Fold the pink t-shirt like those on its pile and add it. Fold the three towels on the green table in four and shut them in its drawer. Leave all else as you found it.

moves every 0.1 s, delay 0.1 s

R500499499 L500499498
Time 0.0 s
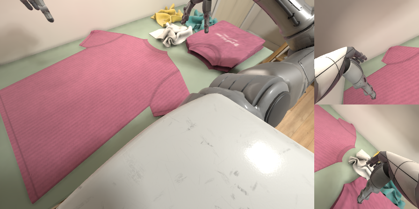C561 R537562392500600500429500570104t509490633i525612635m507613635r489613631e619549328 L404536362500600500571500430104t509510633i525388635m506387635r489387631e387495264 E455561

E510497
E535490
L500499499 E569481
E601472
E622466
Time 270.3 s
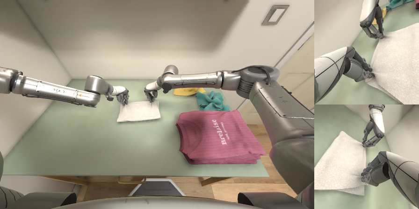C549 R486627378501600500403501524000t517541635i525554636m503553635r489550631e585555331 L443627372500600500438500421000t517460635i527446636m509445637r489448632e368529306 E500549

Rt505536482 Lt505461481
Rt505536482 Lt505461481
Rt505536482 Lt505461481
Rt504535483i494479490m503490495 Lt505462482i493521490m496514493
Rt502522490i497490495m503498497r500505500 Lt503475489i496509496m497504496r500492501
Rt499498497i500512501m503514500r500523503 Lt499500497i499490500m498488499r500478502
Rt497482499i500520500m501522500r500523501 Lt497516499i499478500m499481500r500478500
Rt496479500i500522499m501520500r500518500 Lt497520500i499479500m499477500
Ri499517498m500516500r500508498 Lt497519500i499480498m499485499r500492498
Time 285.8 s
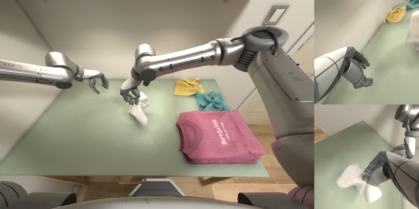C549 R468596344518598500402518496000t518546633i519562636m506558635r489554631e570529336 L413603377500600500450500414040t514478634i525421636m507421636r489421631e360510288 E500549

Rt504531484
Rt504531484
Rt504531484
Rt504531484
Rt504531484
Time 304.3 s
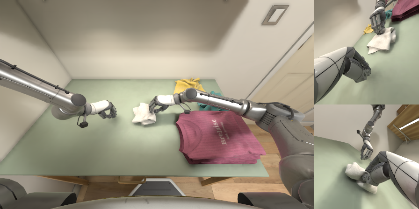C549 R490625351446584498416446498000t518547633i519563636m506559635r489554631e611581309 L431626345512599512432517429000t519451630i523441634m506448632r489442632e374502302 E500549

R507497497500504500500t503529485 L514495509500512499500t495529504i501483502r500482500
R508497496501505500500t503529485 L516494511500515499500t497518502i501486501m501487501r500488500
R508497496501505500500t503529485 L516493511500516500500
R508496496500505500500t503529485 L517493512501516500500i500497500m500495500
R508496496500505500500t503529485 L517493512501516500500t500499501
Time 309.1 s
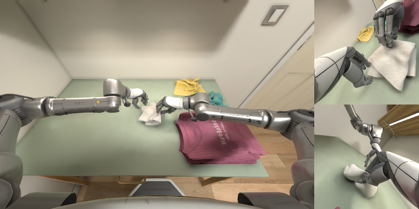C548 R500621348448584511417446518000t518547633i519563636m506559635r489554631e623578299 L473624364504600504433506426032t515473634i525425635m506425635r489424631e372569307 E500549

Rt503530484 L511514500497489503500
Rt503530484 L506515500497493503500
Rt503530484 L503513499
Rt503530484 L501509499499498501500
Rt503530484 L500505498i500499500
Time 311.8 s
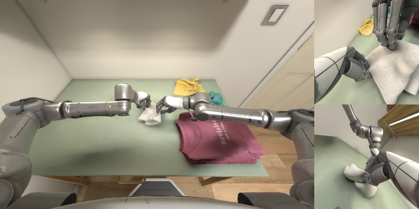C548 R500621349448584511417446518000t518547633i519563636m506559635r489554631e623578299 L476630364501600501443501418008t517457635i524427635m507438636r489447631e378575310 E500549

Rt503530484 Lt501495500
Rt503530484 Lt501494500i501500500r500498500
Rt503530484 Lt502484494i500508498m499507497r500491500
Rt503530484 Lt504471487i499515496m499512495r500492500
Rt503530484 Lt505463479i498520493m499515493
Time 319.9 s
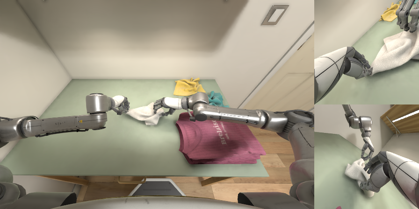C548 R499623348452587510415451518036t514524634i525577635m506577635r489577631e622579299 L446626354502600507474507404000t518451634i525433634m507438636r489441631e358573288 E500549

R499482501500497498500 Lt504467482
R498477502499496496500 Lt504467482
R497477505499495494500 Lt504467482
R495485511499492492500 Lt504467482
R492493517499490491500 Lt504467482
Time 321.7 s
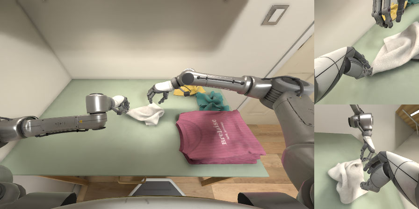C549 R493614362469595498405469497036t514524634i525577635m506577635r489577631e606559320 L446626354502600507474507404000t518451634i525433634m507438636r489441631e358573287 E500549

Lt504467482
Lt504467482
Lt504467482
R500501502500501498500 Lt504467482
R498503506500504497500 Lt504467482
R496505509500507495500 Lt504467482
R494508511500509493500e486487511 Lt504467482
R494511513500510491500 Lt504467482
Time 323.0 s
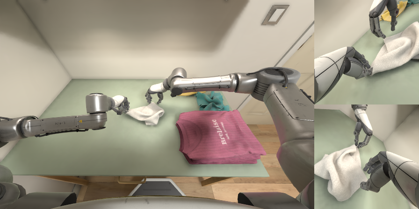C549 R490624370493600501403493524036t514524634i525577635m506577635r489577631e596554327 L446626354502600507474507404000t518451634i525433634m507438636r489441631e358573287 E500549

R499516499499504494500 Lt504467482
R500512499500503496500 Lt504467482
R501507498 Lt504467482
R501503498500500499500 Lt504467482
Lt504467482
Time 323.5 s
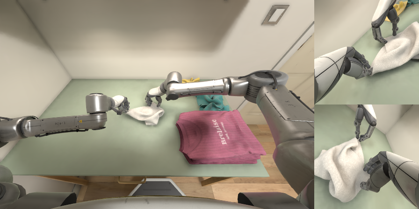C549 R490631370500600500404500529036t514524634i525577635m506577635r489577631e592558328 L446626354502600507474507404000t518451634i525433634m507438636r489441631e358573288 E500549

Ri499499500 Lt504467482
Rt500501500i499500500 Lt504467482
Rt501504500i500497500m500496500r500497500 Lt504467482
Rt501505500i500496500m500495500r500495500 Lt504467482
Rt501505500 Lt504467482
Rt501505500i500495500m500495500r500495500 Lt504467482
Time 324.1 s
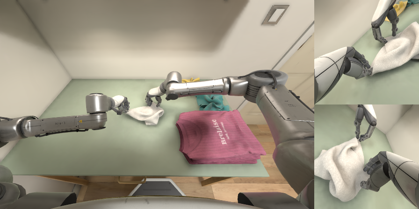C548 R490631370501600500404501529031t515528634i525576635m506574635r489574631e592558329 L446626354502600507474507404000t518451634i525433634m507438636r489441631e358573288 E500549

Rt501505500i500495500m500495500r500495500 Lt504467482
Rt501505500i500494500m500495500 Lt504467482
Rt501505500i500494500m500495500r500495500 Lt504467482
Rt501505500i500493500m500495500r500495500 Lt504467482
Rt501505500i500493500m500495500 Lt504467482
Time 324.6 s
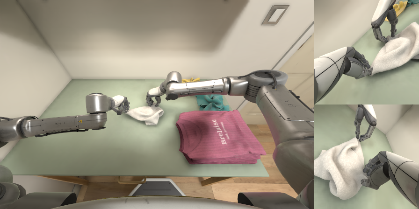C548 R490631370500600500404500529017t516535635i525570636m506566636r489566631e592558329 L447626354502600507474507404000t518451634i525433634m507438636r489441631e358573288 E500549

Rt501505500i500492499m500494500r500495500 Lt504467482
Rt501505500i500491499m500494500r500495500 Lt504467482
Rt501505500i500491499m500494500r500495500 Lt504467482
Rt501506499i500493499m500494499r500495500 Lt504467482
Rt501506499i499492499m500494499r500495500 Lt504467482
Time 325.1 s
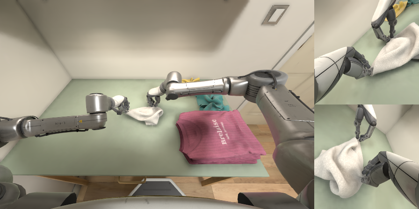C548 R490631370500600500404501529004t517540635i526562636m506559636r489559631e592558329 L447626354502600507474507404000t518451634i525433634m507438636r489441631e358573288 E500549

Rt501507499i499492499m500494499r500495500 Lt504467482
Rt500502499i499497499m500494499r500495500 Lt504467482
Rt501504499i499495498m500498499r500496500 Lt504467482
Rt502519494i498488496m500494497 Lt504467482
Rt504532487i496481492m499491495 Lt504467482
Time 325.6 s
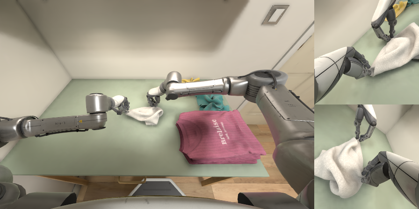C549 R490631370501600500404501529001t517540635i525559636m507556636r489552631e592558329 L447626354502600507474507404000t518451634i525433634m507438636r489441631e358573288 E500549

Rt505539481i495477490m499488494 Lt504467482
Rt505538481 Lt504467482
Rt505537482 Lt504467482
Rt505537482 Lt504467482
Rt505537482 Lt504467482
Rt505537482 Lt504467482
Rt505537482 Lt504467482
Rt505537481 Lt504467482
Rt505537481i495478490m499487493 Lt504467482
Rt505537481 Lt504467482
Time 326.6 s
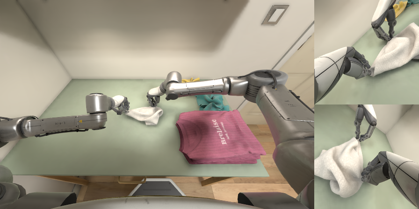C548 R490631370501600500404501529000t517543635i525556636m506556636r489551631e592558329 L446626354502600507474507404000t518451634i525433634m507438636r489441631e358573288 E500549

Rt505537481 Lt504467482
Rt505537481 Lt504467482
Rt505537481 Lt504467482
Rt505537481 Lt504467482
Rt505537481 Lt504467482
Rt505537481 Lt504467482
Rt505537481 Lt504467482
Rt505537481 Lt504467482
Rt505537481 Lt504467482
Rt505537481 Lt504467482
Rt505537481 Lt504467482
Rt505537481 Lt504467482
Rt505537481 Lt504467482
Rt505537481 Lt504467482
R502499499500501500500t505537481 L500498499t504467482
R502495499500502501500t505537481 L500495499t504467482
R502489499501503502500t505537481 L501492499t504467482
R503484499501504503500t505537481 L501490499t504467482
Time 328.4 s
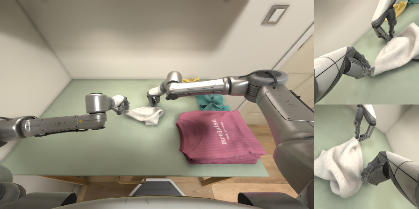C549 R490629370500600500405500531000t517543635i525556636m504554635r489551631e593557328 L446625354502600507474507404000t518451634i525433634m507438636r489441631e358572288 E500549

R505481498501506503500t505537481 L501489499t504467482
R506480497502509503500t505537481 L500487500501498500500t504467482
R507481495502510503500t505537481 L499487501502496500500t504467482
R509481494502511503500t505537481 L499487502502496500500t504467482
R511483493501511503500t505536481 L499488503501496500500t504467482
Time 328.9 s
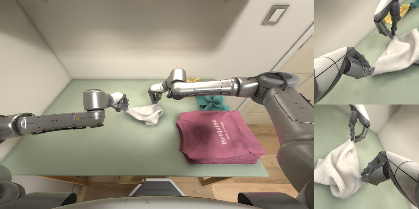C549 R493620369495600503410494544000t517543635i525556636m503554635r489551631e600558324 L446619355502600508478509403000t518451634i525433634m507438636r489441631e358570288 E500549

R511485493501510502500t505536481 L499489503501497500500t504467482
R509489494501508502500t505536481 L499492502501497500500t504467482
R507492495501506501500t505536481e508500495 L499494502t504467482
R505495496t505536481 L500496501501499500500t504467482
R502497498500501500500t505536481 Lt504467482
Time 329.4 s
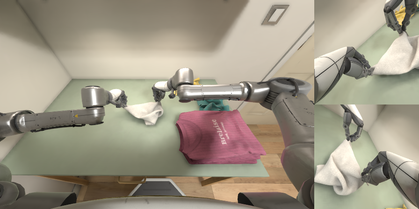C549 R497614367492600506418490557000t517544635i525556636m503554635r489551631e606560321 L445615357502599510482510402000t518451634i525433634m507438637r489441631e358569289 E500549

Rt505536481 Lt504467482
Rt505536481 Lt504467482
Rt505536481 Lt504467482
R500495499501501500500t505536481 L500495501501500500500t504467482
R499489500503502500500t505536481 L499488505503500501500t504467482
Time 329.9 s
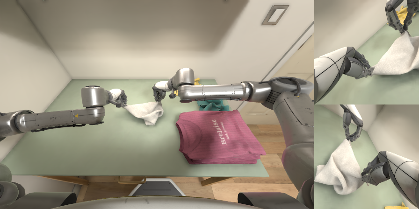C549 R497614367492600506419490557000t517544635i525556636m503554635r489551631e606559321 L445615357502599511483511402000t518451634i525433634m507438637r489441631e358569289 E500549

R498480502506504499500t505536481 L497480509505501501500t504467482e500488504
R498474504508505498500t505536481 L497473513506501501500t504467482
R497469505510506498500t505536481 L496469516508501501500t504467482
R496467508510507497500t505536481 L495467519509501501500t504467482
R495466510511507497500t505536481 L495467521509501501500t504467482
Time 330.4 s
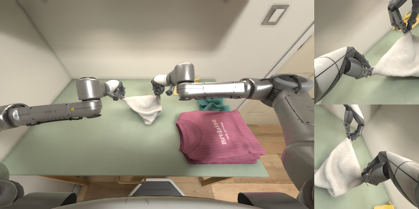C549 R496600370497598521424484563000t517544635i525556636m503554635r489551631e603556323 L443601365500597523481522404000t518451634i525433634m507438637r489441631e357562291 E500549

R495467512511507498500t505536481 L495466523509502501500t504467482
R496469513510506499500t505536481 L495468523509502501500t504467482
R496469516508504500500t505536481e490485507 L495468524508501500500t504467482e500487504
R495470518507502501500t505536481 L494469524508501500500t504467482e501485505
R495470521507502501500t505536481 L494468525508501501500t504467482e502487506
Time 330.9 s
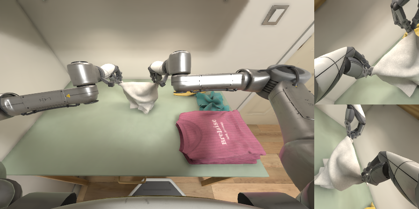C549 R494585378501594535429475566000t517544635i525556636m503554635r489551631e599552326 L440586377500594535478534409000t518451634i524433634m507438637r489440631e357557292 E500549

R495472523507502501500t505536481 L494470526507502501500t504467482e504492507
R495472525507502501500t505536481 L495470528507502500500t504467482e504493507
R496475525507502501500t505536481 L495473526507501500500t504467482
R496478524506502501500t505536481 L495477523506501501500t504467482
R497482520505501501500t505536481 L496481519505501501500t504467482
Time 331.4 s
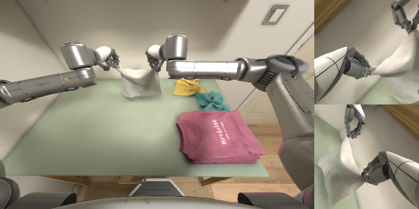C549 R491571391501589546432467565000t517544635i525556636m503554635r489551631e594545329 L437571392500589546475544414000t518451634i524433634m507437637r489440631e358550295 E500549

R498487514504501500500t505536481 L498486514504501500500t504467482
R499492508503501500500t505536481 L500491507503500500500t504467482
Rt505536481 L500495502502500500500t504467482
Rt505536481 Lt504467482
Rt505536481 Lt504467482
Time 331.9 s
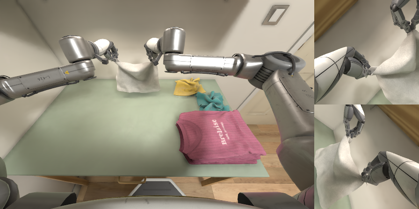C549 R489566397501587550433464565000t517544635i525556636m503554635r489551631e591543330 L436566398500587550474548416000t518451634i524433634m507437637r489440631e360549297 E500549

Rt505536481 Lt504467482
Rt505536481 Lt504467482
Rt505536481 Lt504467482
Rt505536481 Lt504467482
Rt505536481 Lt504467482
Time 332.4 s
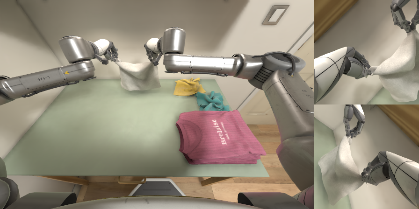C549 R489566397501587550433464565000t517544635i525556636m503554635r489551631e591544330 L436566397500587550474548416000t518451634i524433634m507437637r489440631e359549297 E500549

Rt505536481 Lt504467482
Rt505536481 Lt504467482
Rt505536481 Lt504467482
Rt505536481 Lt504467482
Rt505536481 Lt504467482
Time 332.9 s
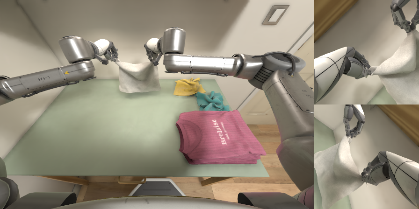C549 R489566397501587550433464565000t517544635i525556636m503554635r489551631e591544330 L436566397500587550474548416000t518451634i524433634m507437637r489440631e359549297 E500549

Rt505536481 Lt504467482
Rt505536481 Lt504467482
Rt505536481 Lt504467482
Rt505536481 Lt504467482
Rt505536481 Lt504467482
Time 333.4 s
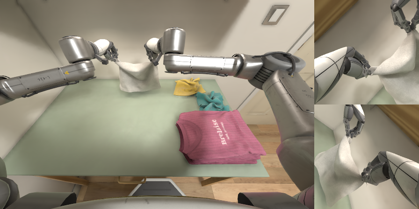C549 R489566397501587550433464565000t517544635i525556636m503554635r489551631e591544330 L436566397500587550474548416000t518451634i524433634m507437637r489440631e359549297 E500549

Rt505536481 Lt504467482
Rt505536481 Lt504467482
Rt505536481 Lt504467482
Rt505536481 Lt504467482
Rt505536481 Lt504467482
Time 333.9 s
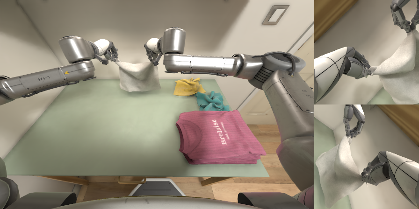C549 R489566397501587550433464565000t517544635i525556636m503554635r489551631e591544330 L436566397500587550474548416000t518451634i524433634m507437637r489440631e359549297 E500549

Rt505536481 Lt504467482
Rt505536481 Lt504467482
Rt505536481 Lt504467482
Rt505536481 Lt504467482
Rt505536481 Lt504467482
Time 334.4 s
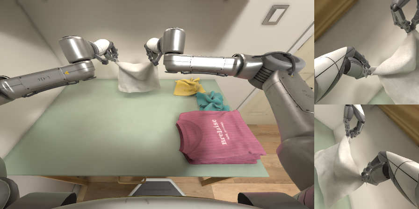C549 R489566397501587550433464565000t517544635i525556636m503554635r489551631e591544330 L436566397500587550474548416000t518451634i524433634m507437637r489440631e359549297 E500549

Rt505536481 Lt504467482
Rt505536481 Lt504467482
Rt505536481 Lt504467482
Rt505536481 Lt504467482
Rt505536481 Lt504467482
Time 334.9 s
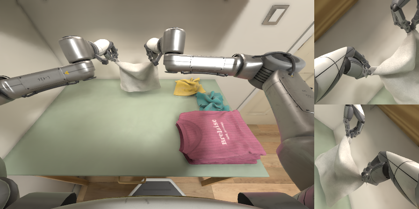C549 R489566397501587550433464565000t517544635i525556636m503554635r489551631e591544330 L436566397500587550474548416000t518451634i524433634m507437637r489440631e359549297 E500549

Rt505536481 Lt504467482
Rt505536481 Lt504467482
Rt505536481 Lt504467482
Rt505536481 Lt504467482
Rt505536481 Lt504467482
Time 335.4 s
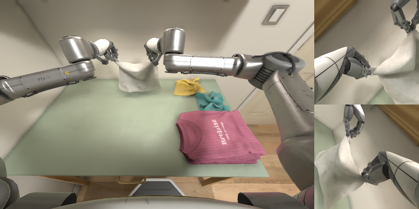C549 R489566397501587550433464565000t517544635i525556636m503554635r489551631e591544330 L436566397500587550474548416000t518451634i524433634m507437637r489440631e359549297 E500549

Rt505536481 Lt504467482
Rt505536481 Lt504467482
Rt505536481 Lt504467482
Rt505536481 Lt504467482
Rt505536481 Lt504467482
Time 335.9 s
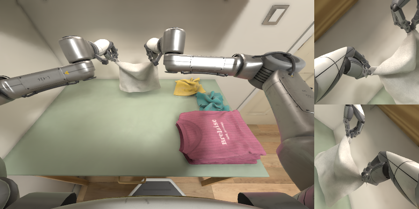C549 R489566397501587550433464565000t517544635i525556636m503554635r489551631e591544330 L436566397500587550474548416000t518451634i524433634m507437637r489440631e359549297 E500549

Rt505536481 Lt504467482
Rt505536481 Lt504467482
Rt505536481 Lt504467482
Rt505536481 Lt504467482
Rt505536481 Lt504467482
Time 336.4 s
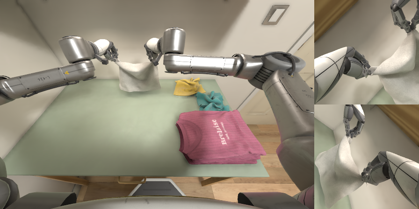C549 R489566397501587550433464565000t517544635i525556636m503554635r489551631e591544330 L436566397500587550474548416000t518451634i524433634m507437637r489440631e359549297 E500549

Rt505536481 Lt504467482
Rt505536481 Lt504467482
Rt505536481 Lt504467482
Rt505536481 Lt504467482
Rt505536481 Lt504467482
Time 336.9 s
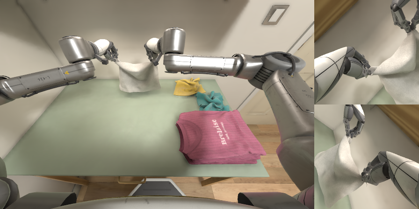C549 R489566397501587550433464565000t517544635i525556636m503554635r489551631e591544330 L436566397500587550474548416000t518451634i524433634m507437637r489440631e359549297 E500549

Rt505536481 Lt504467482
Rt505536481 Lt504467482
Rt505536481 Lt504467482
Rt505536481 Lt504467482
Rt505536481 Lt504467482
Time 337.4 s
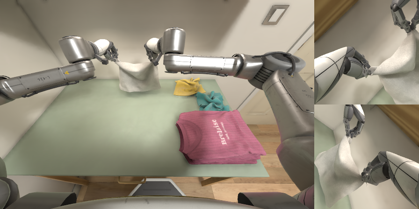C549 R489566397501587550433464565000t517544635i525556636m503554635r489551631e591544330 L436566397500587550474548416000t518451634i524433634m507437637r489440631e359549297 E500549

Rt505536481 Lt504467482
R503500500500501501500t505536481 L500500500500499499500t504467482
R505501501500502502500t505536481 L498500501500497498500t504467482
R507501502500503502500t505536481 L497501502500496498500t504467482
R507501502500503502500t505536481 L497501502500496498500t504467482
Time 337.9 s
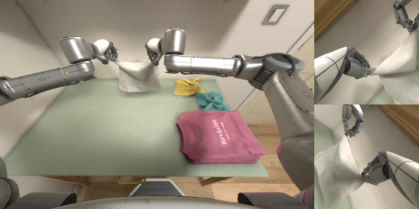C549 R491567398501587550435463566000t517544635i525556636m503554635r489551631e591545330 L435567398500587550478549415000t518451634i524433634m507437637r489440631e360550297 E500549

R506501501t505536481 L497501501500497499500t504467482
R505501501501502501500t505536481 L497500501501497499500t504467482
R504500500501502501500t505536481 L499500500501498499500t504467482
Rt505536481 Lt504467482
Rt505536481 L501498499t504467482
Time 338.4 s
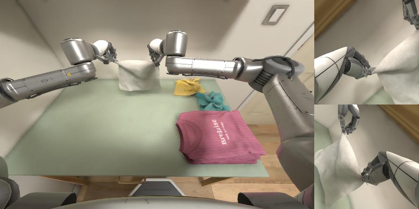C549 R493568399501587550438461568000t517544635i525556636m503554635r489551631e592547329 L433568399500586550482549415000t518451634i524433634m507437637r489440631e360552297 E500549

Rt505536481 Lt504467482
Rt505536481 Lt504467482
Rt505536481 L501499499t504467482
R501498499t505536481 Lt504467482
Rt505536481 Lt504467482
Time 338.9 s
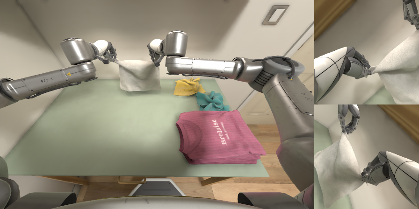C549 R493568399501587550438461568000t517544635i525556636m503554635r489551631e592547329 L433568399500586550482549415000t518451634i524433634m507437637r489440631e360552297 E500549

Rt505536481 Lt504467482
Rt505536481 Lt504467482
Rt505536481 Lt504467482
Rt505536481 Lt504467482
Rt505536481 Lt504467482
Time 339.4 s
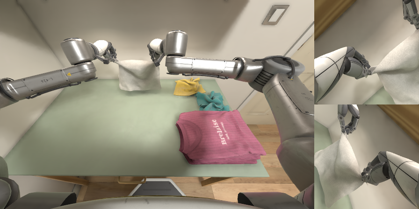C549 R493568399501587550438461568000t517544635i525556636m503554635r489551631e592546329 L433568399500586550482549415000t518451634i524433634m507437637r489440631e360552297 E500549

Rt505536481 Lt504467482
Rt505536481 Lt504467482
Rt505536481 Lt504467482
Rt505536481 Lt504467482
Rt505536481 Lt504467482
R501499502t505536481 L501499502t504467482
